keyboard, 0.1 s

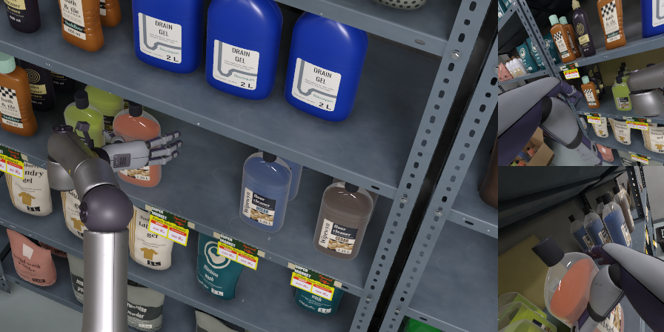R -158 1511 1306, 13 41 90, 99 1 -15, 106, tips 5 -31 124, 31 139 125, 6 145 130, -20 140 124. L -479 1354 1031, 25 90 36, 24 31 -92, 106, tips 17 12 136, 28 -115 137, 5 -116 138, -18 -116 134. Camera 1674, 5 78 63, 100 -7 0

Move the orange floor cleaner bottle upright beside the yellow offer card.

R> a1 r4 s6 thumb 4 1 2
